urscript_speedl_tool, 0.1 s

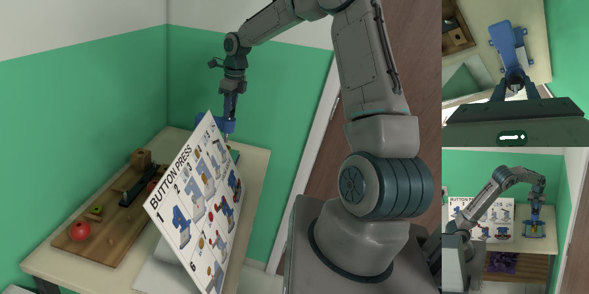R 72 384 868, 1 100 1, 47 -1 88, 37. Base. Camera 594, 6 52 85, 99 -11 0

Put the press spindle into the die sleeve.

speedl(in_tool([-0.001, 0.003, -0.004, 0.02, 0.01, 2.07]), a=5)
rq_move(192)
set_base([0.000, 0.000, 0.00])
